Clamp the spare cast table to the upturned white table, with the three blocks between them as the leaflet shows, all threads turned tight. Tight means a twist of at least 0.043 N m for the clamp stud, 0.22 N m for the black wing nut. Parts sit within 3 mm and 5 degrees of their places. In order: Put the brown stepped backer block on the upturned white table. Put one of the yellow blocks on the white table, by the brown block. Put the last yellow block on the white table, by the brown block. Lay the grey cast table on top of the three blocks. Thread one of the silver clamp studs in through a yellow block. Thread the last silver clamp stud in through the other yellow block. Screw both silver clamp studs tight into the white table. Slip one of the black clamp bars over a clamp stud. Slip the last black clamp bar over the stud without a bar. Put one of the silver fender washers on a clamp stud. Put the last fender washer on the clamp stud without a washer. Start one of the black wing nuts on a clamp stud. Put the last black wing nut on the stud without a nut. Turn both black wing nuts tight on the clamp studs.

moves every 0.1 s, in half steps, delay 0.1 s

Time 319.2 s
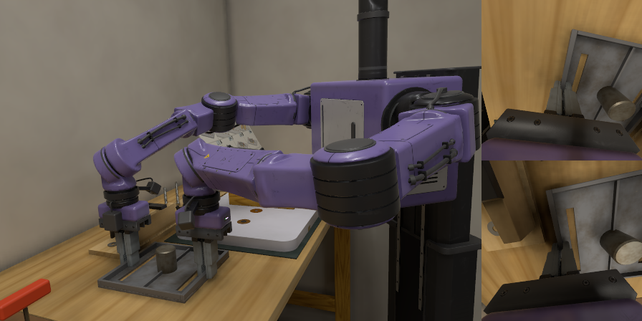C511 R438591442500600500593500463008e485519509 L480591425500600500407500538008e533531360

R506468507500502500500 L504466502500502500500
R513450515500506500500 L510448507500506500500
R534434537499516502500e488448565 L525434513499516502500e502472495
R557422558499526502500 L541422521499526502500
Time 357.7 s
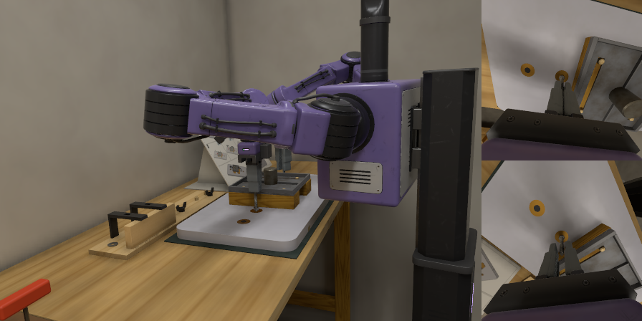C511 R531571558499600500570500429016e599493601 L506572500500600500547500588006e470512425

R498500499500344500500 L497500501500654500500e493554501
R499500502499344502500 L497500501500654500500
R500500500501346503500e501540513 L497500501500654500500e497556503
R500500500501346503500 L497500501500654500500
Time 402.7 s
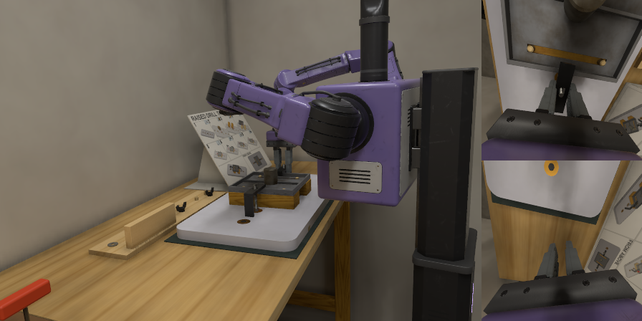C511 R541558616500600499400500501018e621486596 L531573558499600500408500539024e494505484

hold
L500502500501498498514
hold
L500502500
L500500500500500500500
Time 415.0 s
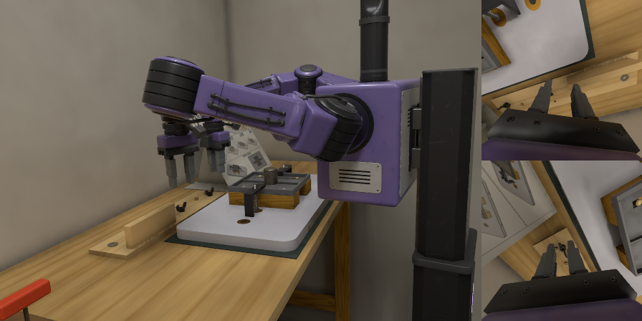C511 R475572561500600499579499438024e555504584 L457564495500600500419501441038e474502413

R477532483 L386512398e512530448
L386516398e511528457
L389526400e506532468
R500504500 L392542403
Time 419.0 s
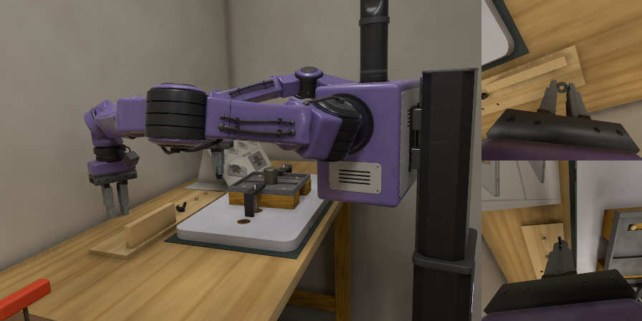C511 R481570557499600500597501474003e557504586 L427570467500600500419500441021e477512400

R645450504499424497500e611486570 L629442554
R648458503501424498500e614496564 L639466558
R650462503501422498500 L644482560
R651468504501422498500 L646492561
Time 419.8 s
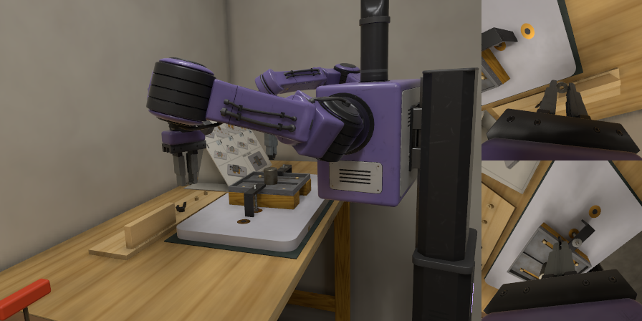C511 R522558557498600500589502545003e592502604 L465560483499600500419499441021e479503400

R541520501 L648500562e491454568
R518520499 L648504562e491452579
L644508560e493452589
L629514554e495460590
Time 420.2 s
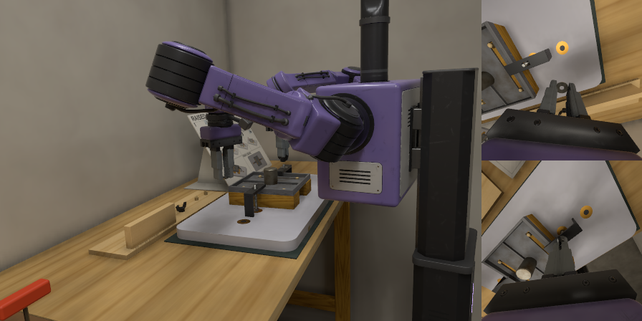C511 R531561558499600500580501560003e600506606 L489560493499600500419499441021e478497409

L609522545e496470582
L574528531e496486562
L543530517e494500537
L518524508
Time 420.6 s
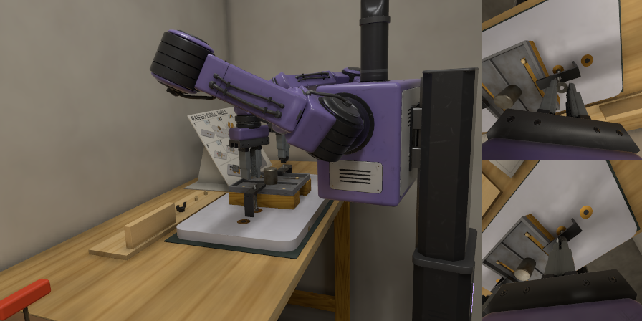C511 R531561558499600500580501560003e600506606 L505563500499600499419499441021e477491422

hold
L502508501
hold
hold
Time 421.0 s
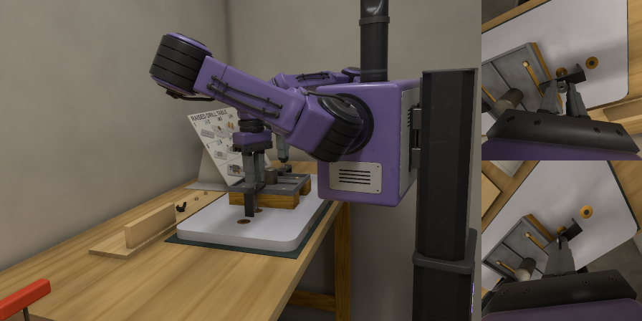C511 R531561557499600500580501560003e600506606 L506565500500600500419500441021e476492424

hold
L500502500
R500500500 L501504498
L501510498
L501516498
L498520499
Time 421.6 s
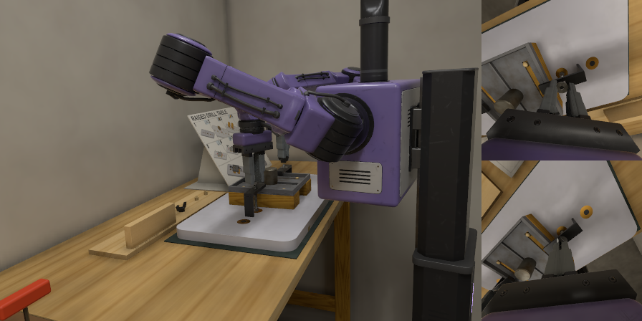C511 R531561558499600500580501560003e600506606 L506566500500600500419500441021e476492424

L498520499
L500516500
L500510500
hold
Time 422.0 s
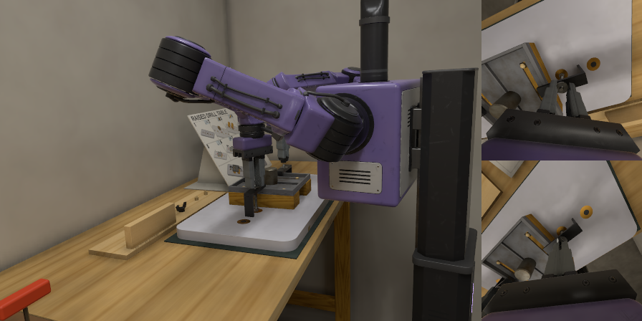C511 R531561558499600500580501560003e600506606 L506569500500600500419500441021e476493425

hold
hold
L500500500500500500510
hold
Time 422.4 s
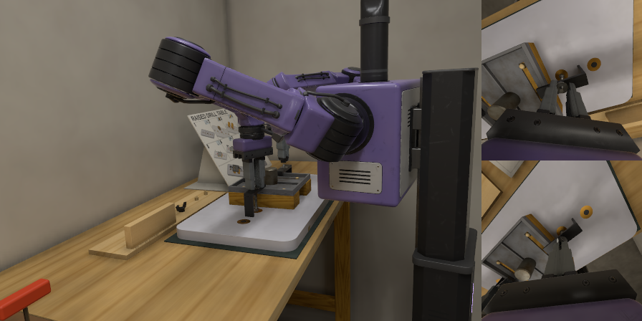C511 R531561558499600500580501560003e600506606 L506570500500600500419500441021e476493425

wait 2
L500498500
L500490500
L497482501500502500500
L482468505500510500500
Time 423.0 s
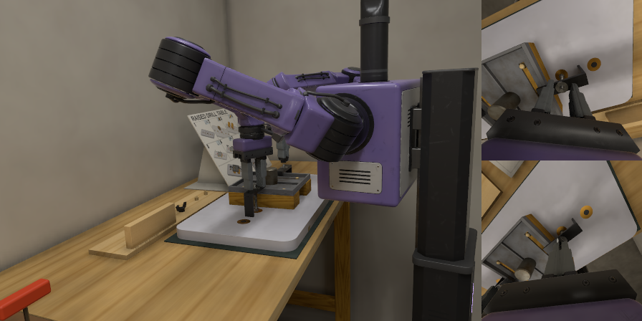C511 R531561558499600500580501560003e600506606 L506569500500600500419500441031e476493425

L461462513500522500500e500504491
L427470526500542500500e489524495
L393484538500562500500e480542504
L370504545500574500500e475556513
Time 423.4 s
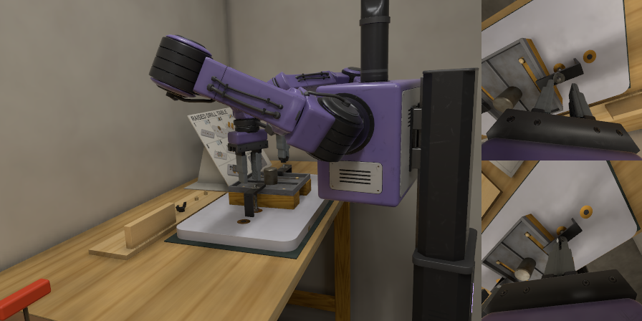C511 R531561558499600500580501560003e600506606 L502564502500600500414500448031e476493424

L358518548500580500500e475562522
L355530549500582500500e475566531
L355536549499582502492e478564539
L355542549501582503500e480566544
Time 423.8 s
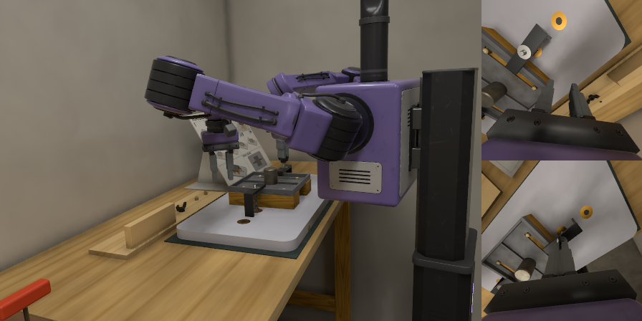C511 R531561558499600500580501560003e600506606 L482566509501600500401501485031e472502426

L360546549501580503500e484564550
R500500500498500499500 L376550543501572503500e488564547
L399550536502560501500
L433546523502540501500
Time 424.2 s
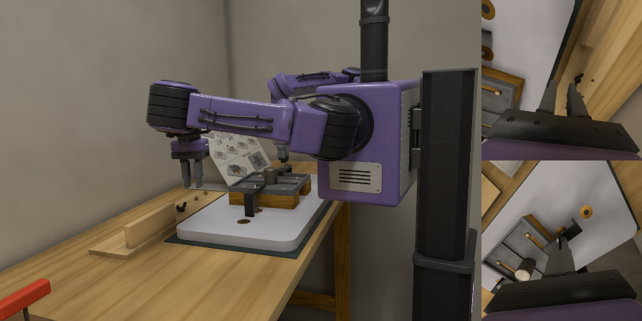C511 R531561558499600500580501560003e600506606 L461572517501600500404501526023e469511433

L462540511
L484526506
L495516502
hold
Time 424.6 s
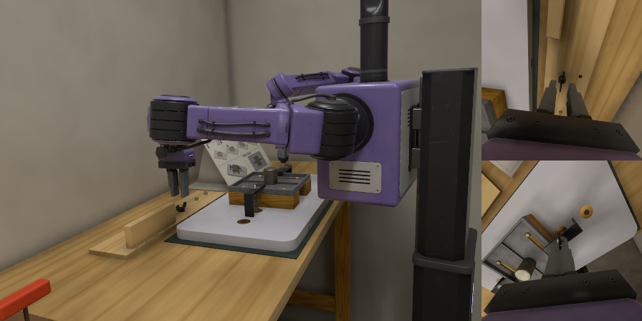C511 R531561558500600499580501560003e600506606 L453578519501600500409501543023e469517437

L500504500499500502500
hold
hold
hold
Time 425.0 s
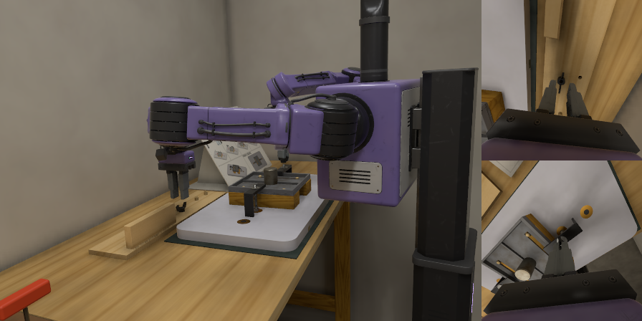C511 R531561558500600499580501560003e600506606 L453579519500600500410500543023e469517437

R500502500 L502512501
R500504500 L504526502
R500508500 L504538502
R500512500 L502538501
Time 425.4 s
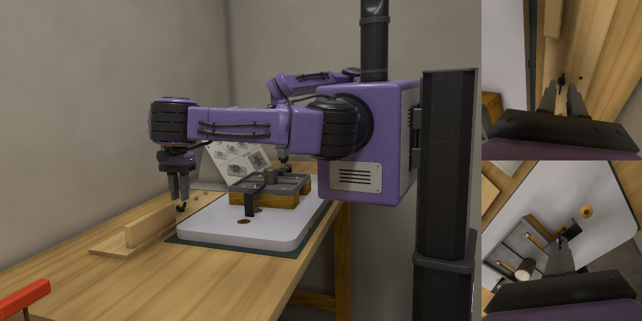C511 R531562558500600499580501560003e600506606 L453581520500600500410500543023e469518438

R500514500 L500530500
R500514500500508500500 L500518500500500500477
R500510500500544500500
R500508500500586500500e502488496
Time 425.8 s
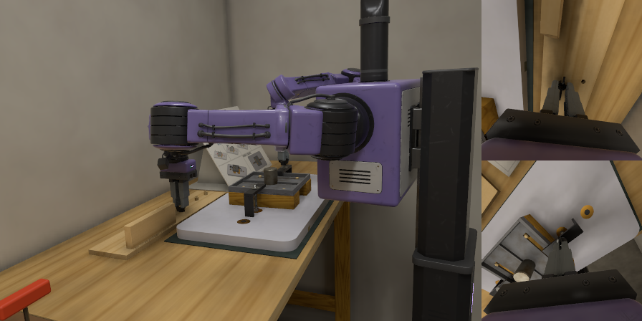C511 R531564558500600499581501559003e600507606 L453586520500600500410500543003e469520438

R500502500500622500500e503476493 L500502500
R500502500500640500500
R500502500501648498500e502468490
R500502500499650497500
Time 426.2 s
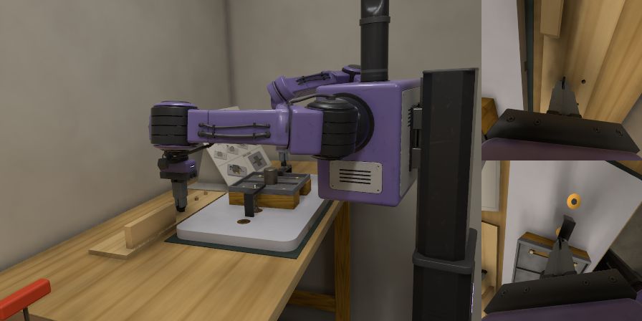C511 R531564558499600499600501504003e600504606 L453586520500600500410500543003e469520438

R500502500499652497500
R500502500498652499500e504464486
R500502500498652499500
R500502500498652499500e503462484
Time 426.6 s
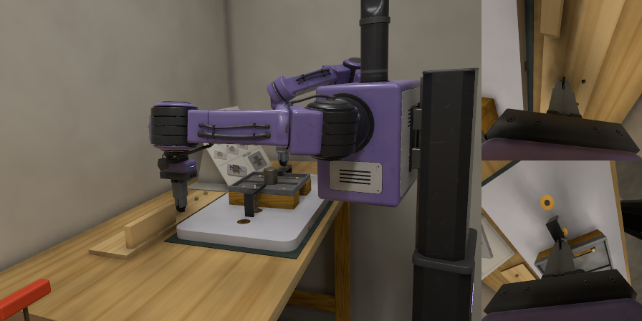C511 R531564558499600500574501432003e601498604 L453586520500600500410500543003e469520438

R500502500498652499500
R500502500499652497500e502460481
R500502500499650497500
R502502501498650499500
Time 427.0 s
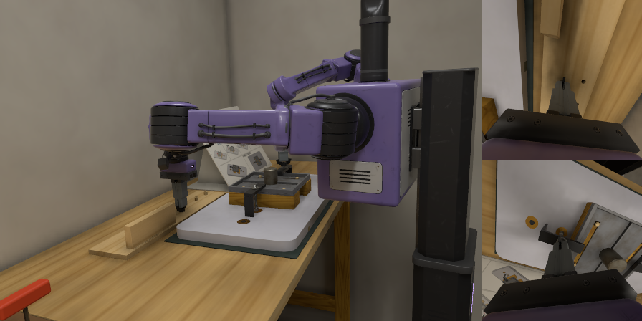C511 R531564558499600500504500400003e601492601 L453586520500600500410500543003e469520438

R503502499498650499500e501452472
R503502499498644499500
R501498498499608497500
R501494498499566497500
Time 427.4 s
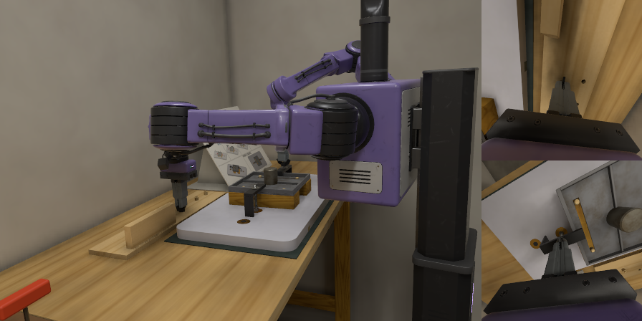C511 R531564558499600500441499420003e602485597 L453586520500600500410500543003e469520438

R501492498
hold
hold
hold
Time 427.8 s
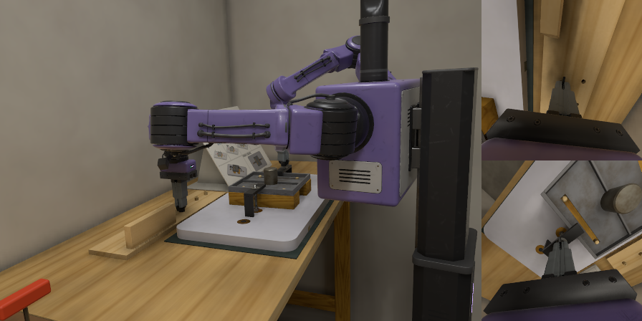C511 R531564558499600500420500440003e601481595 L453586520500600499410500543003e469520438

hold
R501492498498500499540
R501492498498500499540e505508504
R501494498498498499536
hold
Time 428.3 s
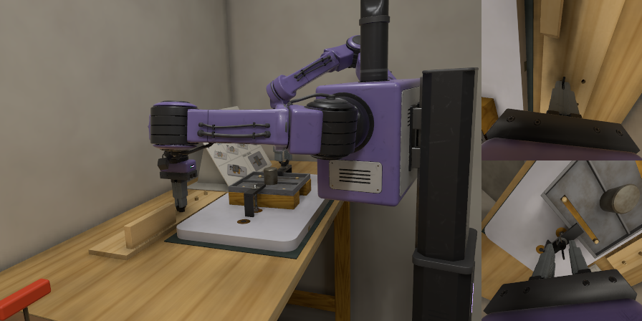C511 R531563558499600500420499440043e602481595 L453586520500600500410500543003e469520438

hold
R500500500500500500500
R499504517500492500500
R494510548500478500500
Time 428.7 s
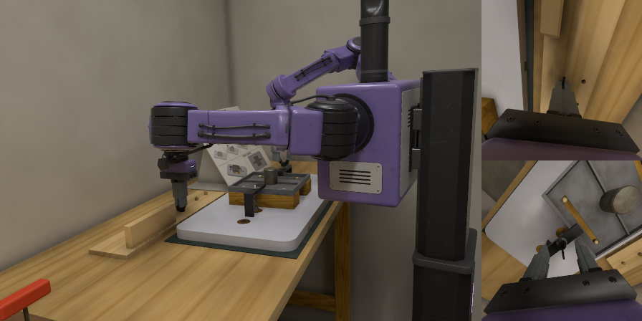C511 R531563558500600499420499440050e602482595 L453586520500600500410500543003e469520438

R499514570500464500500 L500498500
R513512574500454500500 L500490500
R534508552500450500500 L511476496500496500500
R552504521502448501500e564546524 L528456491500486500500e499478482
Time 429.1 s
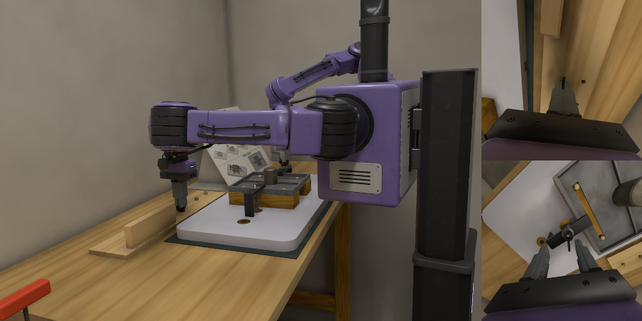C511 R531565565500600499429499429050e605487598 L453585520500600500410500543003e469520438

R559502491502446501500e554538517 L557442480500470500500e503464469
R550500466502446501500e530524511 L590430470500452500500e505450459
R527498451500446500500e495502502 L615430459500438500500e511438450
R489498447501448498500e456484496 L630430453500430500500e513430451
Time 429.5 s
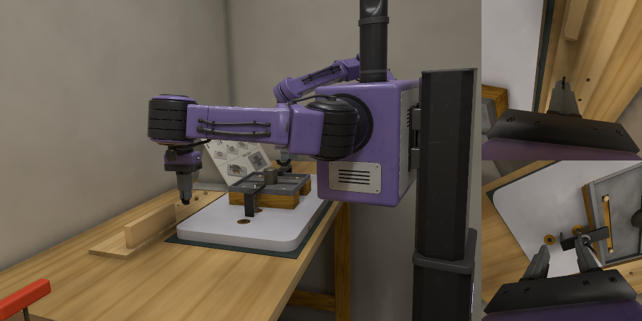C511 R538565567499600499451499413050e614493601 L459578518499600500405499532003e469515434

R453500459501448498500 L635434449499426497500e518428455
R426502475500448500500 L637436448499426497500e522426460
R416500502499448502500 L638438446499424497500e526424466
R421500530499448502500 L642442447499424497500e531422470
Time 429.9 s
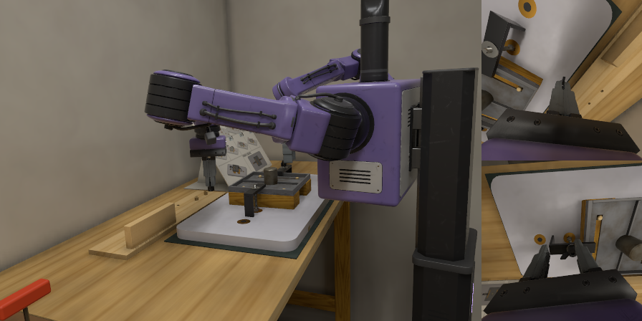C511 R535565561500600500477500403050e606491601 L479568511499600500400499496003e471505427

R447500549499448502500 L635450453499426497500e533426480
R484502556499448502500 L623464456499434497500e532436483
R520500548501448503500 L596484466498448499500e523454493
R548500535501448503500 L563504478498466499500
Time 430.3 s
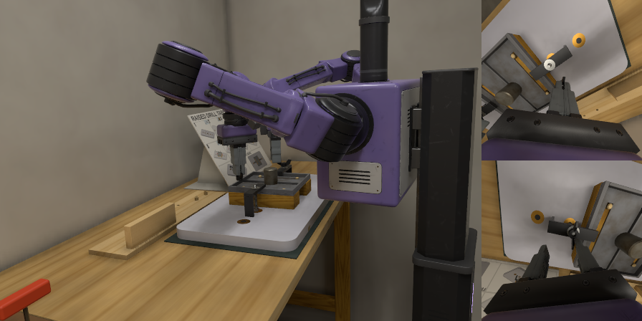C511 R525565565500600499504499400051e599493601 L499560503499600501409500459003e476494423

R558502508502448501500 L533516491
R553502480500448500500
R526502452500448500500
R492500435501448498500 L501504498
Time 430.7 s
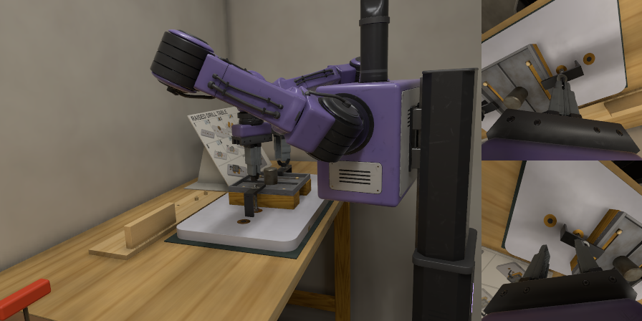C511 R532565569499600499530500405050e608498604 L506561501500600500416500446003e477491423

R460500432501446498500
R434500442500446500500e404484484
R423500468500448500500e412496487
R428500500499448502500e439510495
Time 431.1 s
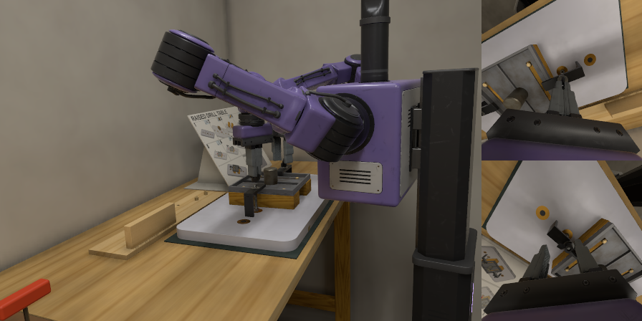C511 R529565560500600500555500417050e600495602 L507561500500600500416499446003e477491424

R451502531499448502500e474520504
R483500552499448502500e512534516
R514500557499448502500e539536520
R539502546499448502500
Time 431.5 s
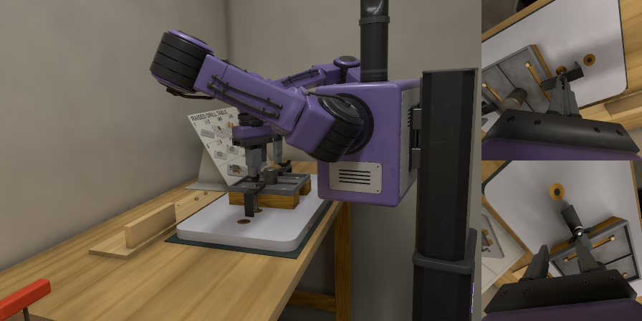C511 R520565561500600500576500435051e593497602 L506561500500600500416500446003e477491424

R553502519500448500500
R552502482502448501500
R537500446502448501500
R514500419501448498500
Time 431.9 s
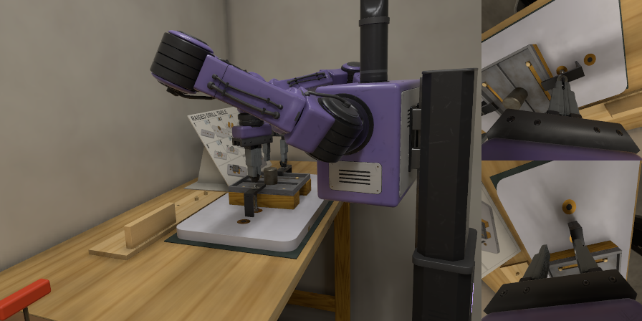C511 R525566567499600499589500454050e601502605 L506561501500600500416500446003e477491423

R488500414501448498500e435490488
R462500424498448499500e421492485
R447500452498448499500e426500484
R443500490497448501500e449508491
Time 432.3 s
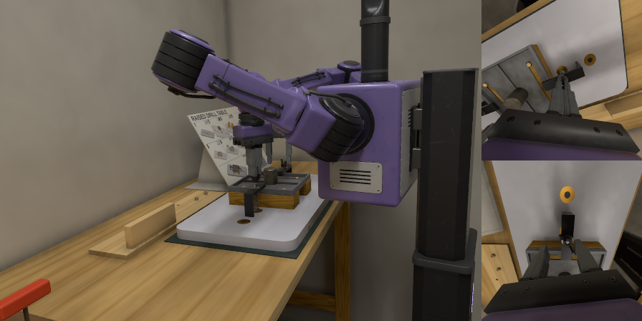C511 R527566555500600500599500483051e594500604 L507561501500600500416499446003e477491424

R455500526499448502500e478520501
R472500553499448502500e508530512
R500500559501448503500
R526502549501448503500
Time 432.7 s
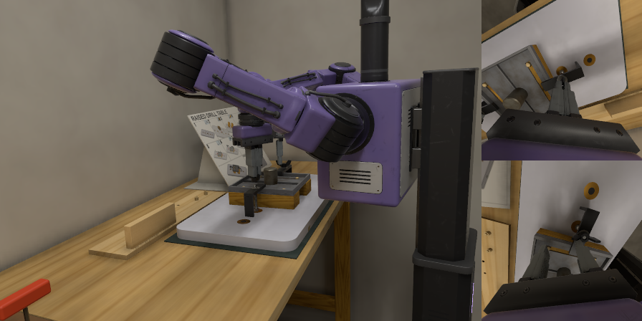C511 R520566555500600499599500510051e588502603 L506561500500600500416500446003e477491424

R552502521502448501500
R565500483500448500500
R562500453503446499500
R550500428500446500500
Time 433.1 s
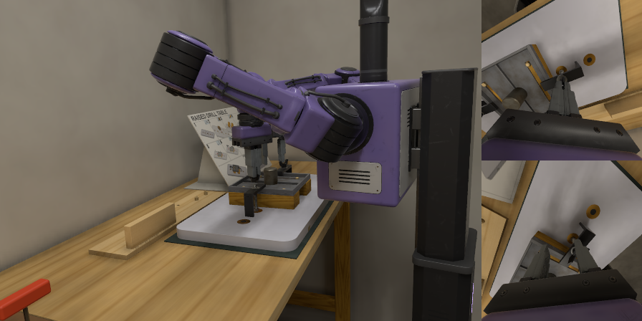C511 R524566560499600499593501536050e595506606 L506562500500600500416500446003e477491423

R539506428501456498500e476500496
R533510440498470495500
R506498501500504500500
R503496497502500501500
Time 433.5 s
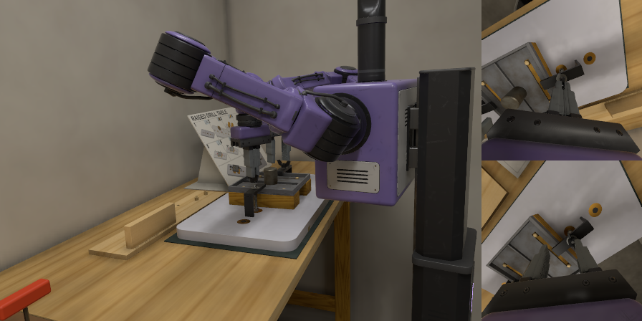C511 R528563553498600502581500559050e594504605 L506562501500600499416500446003e477491424

hold
hold
hold
R504492502496494498500
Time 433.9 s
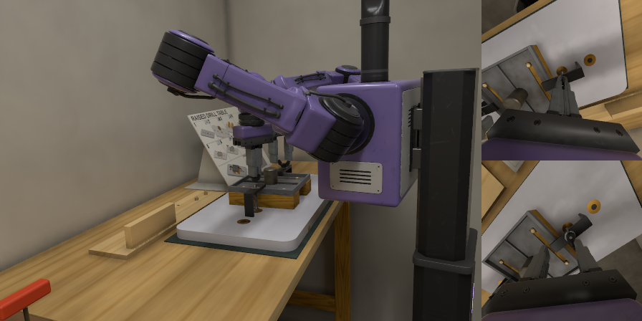C511 R528563552498600503581500559050e594504605 L506561501500600500416500446003e477491424

R507490508493488497500
R512492523493474497500
R513500534495464498500
R511514534498466499500
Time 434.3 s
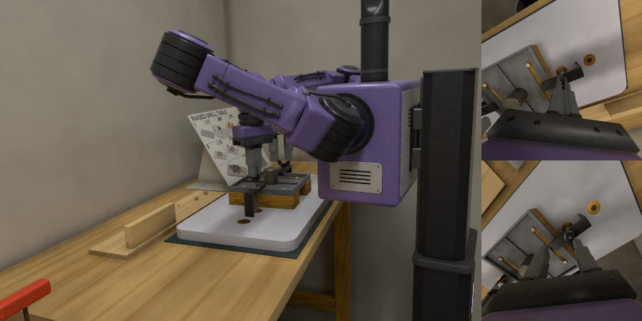C511 R529562553499600500578501563050e595505605 L506561500500600500416500446003e477491424

R509526524500474500500
R506526511
hold
R501508503
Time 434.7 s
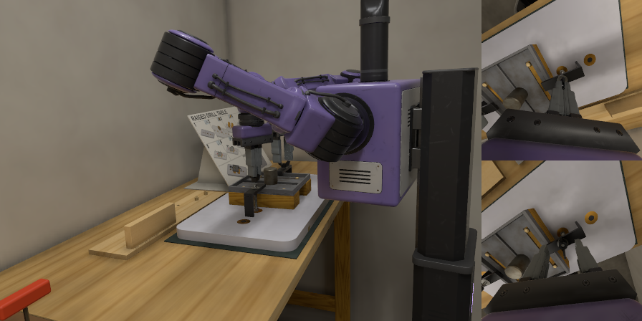C511 R531564557499600499567501574050e599508607 L506561500500600500416500446003e477491424

hold
hold
hold
hold
